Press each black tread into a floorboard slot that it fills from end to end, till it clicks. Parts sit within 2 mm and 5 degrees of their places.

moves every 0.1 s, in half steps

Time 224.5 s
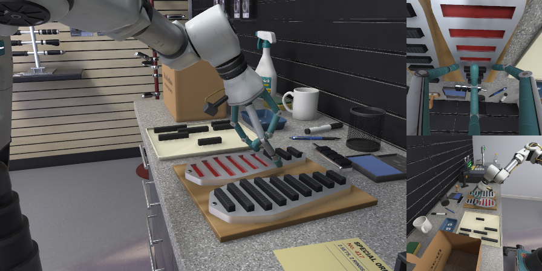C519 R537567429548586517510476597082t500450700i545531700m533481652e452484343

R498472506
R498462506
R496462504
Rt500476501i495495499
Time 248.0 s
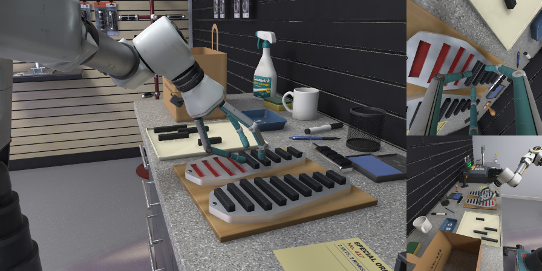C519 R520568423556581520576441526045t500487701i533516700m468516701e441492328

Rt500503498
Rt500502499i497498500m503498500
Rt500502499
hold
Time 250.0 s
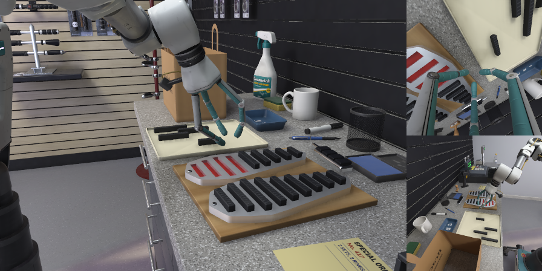C519 R511564444538589524561457567031t500478699i519511699m481511699e451477346

R450496623470426517500e554458627
R450494623470426517500
R450494625470426515500
R450496627470426515500
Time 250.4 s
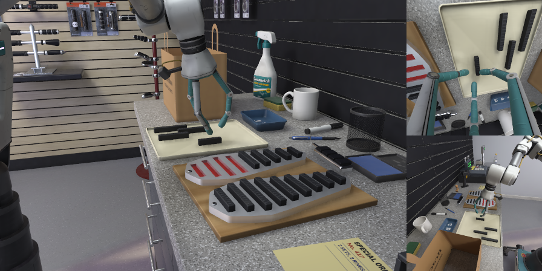C519 R502564465519596519528476593031t500478699i519511699m481511699e460471367

R450498627470426515500e543504655
R452498619472430516500e533508649
R454500607474436514500e526514642
R463508587480448512500e518520618
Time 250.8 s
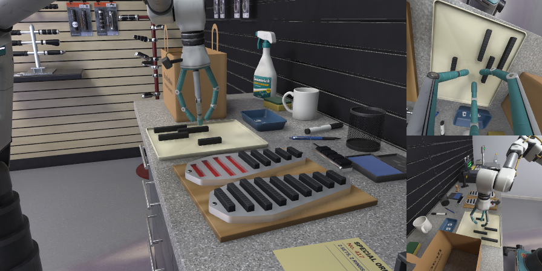C519 R494564482505600508492493599031t500478699i519511699m481511699e466471391

R471516568484460510500
R481522546490474506500
R488522528494484502500
R492518514
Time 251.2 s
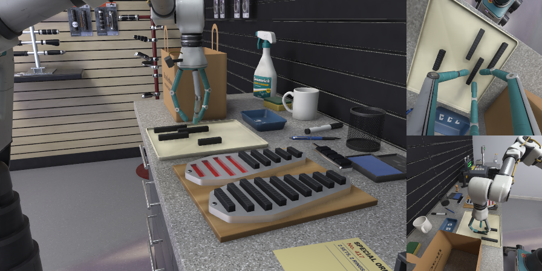C519 R490567491500600501475499597031t500478699i519511699m481511699e467474403

R494512506498496500500
hold
hold
R498500502
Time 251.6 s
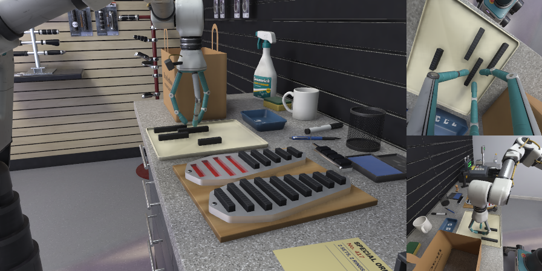C519 R490569491500600500473500596031t500478699i519511699m481511699e468475404

hold
hold
R498510502
R498520502
R498524502
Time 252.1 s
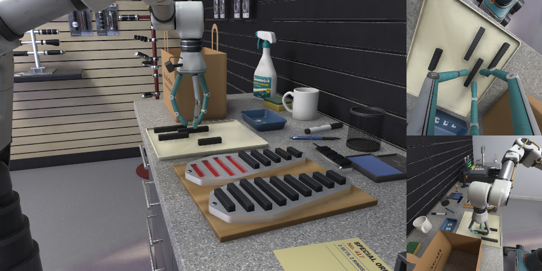C519 R490571491500600500473500596031t500478699i519511699m481511699e468476405

R498522502
R498516502
hold
hold
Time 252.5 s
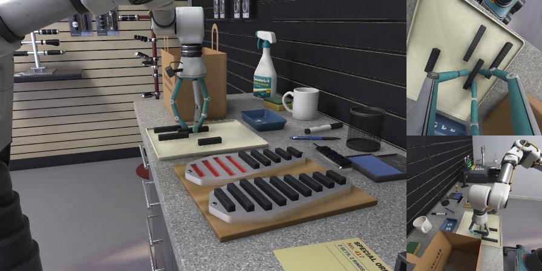C519 R490574491500600500473500596031t500478699i519511699m481511699e469478405

hold
hold
Rt500511500i493496500m507496500
hold
hold
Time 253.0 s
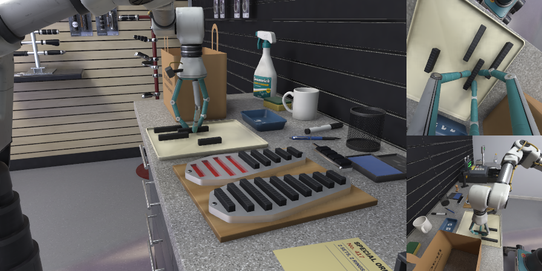C519 R490574491500600500473500596019t500485700i514509700m486509699e469478405

Rt500507500i496497500m505497500
Rt500510499i495495499m506495499
Rt500512498i493494498m508494499
Rt500514496i492492497m508492498
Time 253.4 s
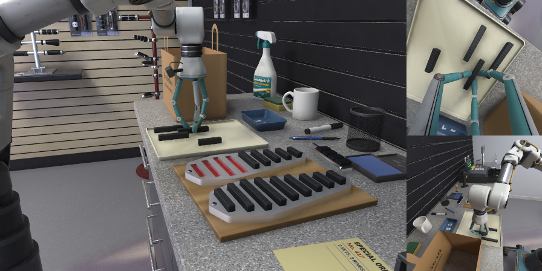C519 R490574491500600500473500596015t500487701i512508700m489508701e469478405

Rt500516494i491491496m509491497
Rt500517493i491489496m508489496
hold
hold
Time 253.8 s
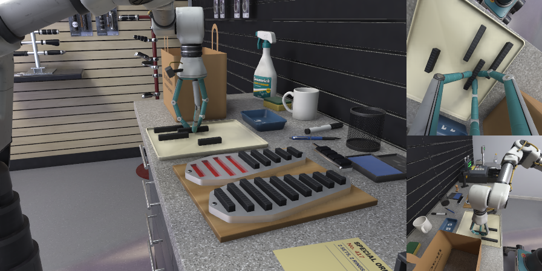C519 R490574491500600500473500596014t500488700i511508700m489508701e469478405

hold
R498482502
R498462500
R502444488500508500500e490474482
R506438472500518500500e486464472
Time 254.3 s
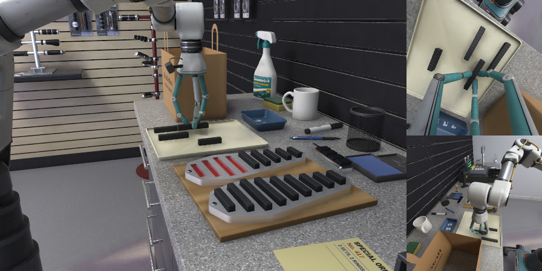C519 R490570491500600500473500596014t500488700i511508700m489508701e468476404

R517448442500536500500e485462450
R527462414500554500500
R538476389500570500500
R542486371500580500500e482480398
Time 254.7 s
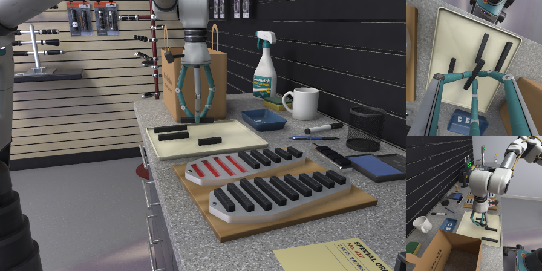C519 R494563480500600500497500600014t500488700i511508700m489508701e466471394

R544494365498586500500e478482398
R544496361498588500500e474484400
R544498363498588500500e472490402
R544498361498588500500e470494405
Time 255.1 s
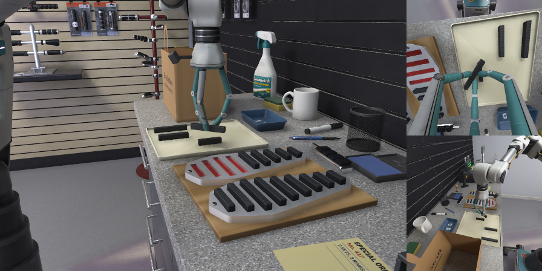C519 R501562458500600500542500591014t500488700i511508700m489508701e462468378

R544498361498588500500e468496409
R544498363498586500500e465496415
R540498373498582500500e469500425
R538498385500574500500e471502435
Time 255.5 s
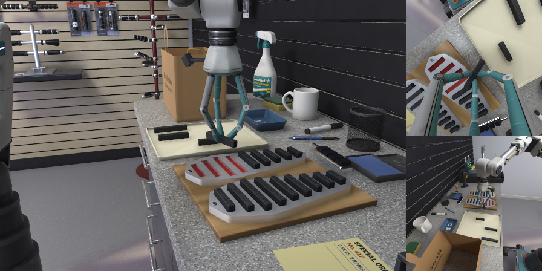C519 R508563439500600500575500566014t500488700i511508700m489508701e456467364

R530502408500560500500
R523508430498546500500
R513514454498530500500
R508518472498518500500
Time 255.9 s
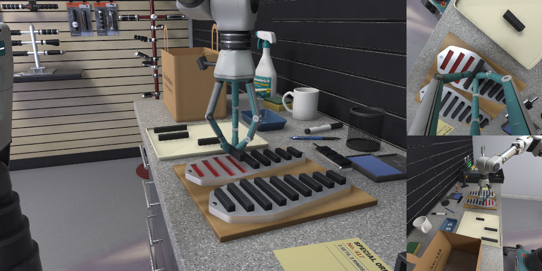C519 R513564424500600500593500537009t500488700i506508699m494508699e453467358

R502516486t500502499i510498501m491498500
R500512496t500504499i515496501m486496500
Rt500506498i519495501m482495500
Rt500508497
